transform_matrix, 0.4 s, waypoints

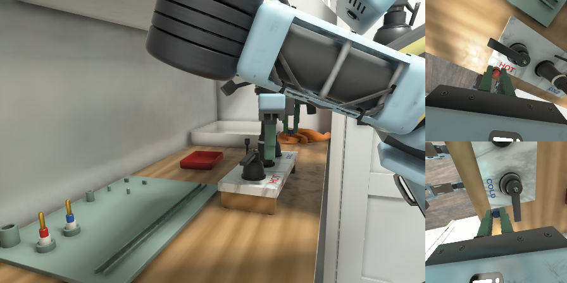R 357 -145 135, 0 0 -100, 100 6 0, 17. L 341 137 134, 1 1 -100, 30 -95 0, 17. Base. Camera 179 714 287, 44 -87 -21, -89 -44 -3
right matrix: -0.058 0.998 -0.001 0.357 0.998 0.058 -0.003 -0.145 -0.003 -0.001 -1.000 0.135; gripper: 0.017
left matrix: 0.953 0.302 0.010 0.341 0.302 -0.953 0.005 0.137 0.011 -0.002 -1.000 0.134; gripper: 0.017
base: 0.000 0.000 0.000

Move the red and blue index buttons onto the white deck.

right matrix: -0.058 0.998 -0.004 0.356 0.998 0.058 -0.005 -0.146 -0.005 -0.005 -1.000 0.085; gripper: 0.000
left matrix: 0.953 0.302 0.007 0.340 0.302 -0.953 0.006 0.139 0.009 -0.004 -1.000 0.085; gripper: 0.000
